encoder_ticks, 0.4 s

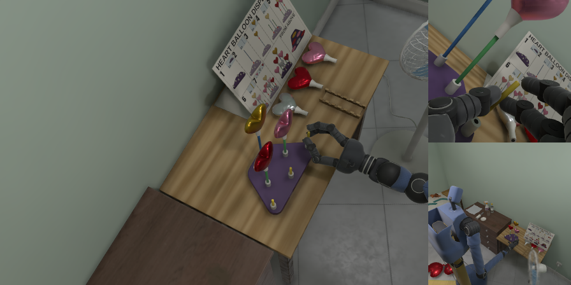R joints -15 19 -6 93 10 11 69, 736 -380 102, 100 2 -1, 2 -77 64, 11, tips 0 -9 175, 15 38 178, -15 11 177. Torso joints 923. Base. Camera 434 237 1526, 35 -29 -89, -83 -54 -16
1883,2267,1974,3106,2161,2174,2834,11,0,-9,175,15,38,178,-15,11,177,923,0,0,2048

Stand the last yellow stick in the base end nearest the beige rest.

1885,2266,1974,3104,2160,2172,2833,0,0,-3,172,15,38,178,-15,2,174,923,0,0,2048
